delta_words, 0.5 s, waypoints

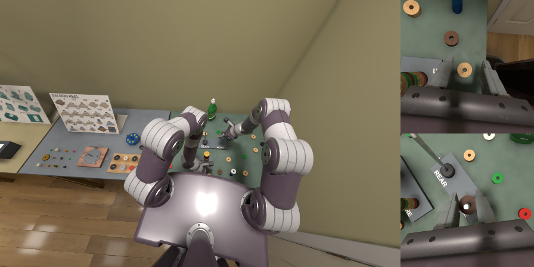R 147 784 458, -46 85 27, 50 -1 86, 31. L 60 849 215, 57 82 -10, -18 0 -98, 50. Base. Camera 914, 0 86 52, 100 0 0

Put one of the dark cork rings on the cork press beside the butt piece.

R right 2 down 91 near 1 tipaway 2 tipleft 2 close 4 L right 1 down 39
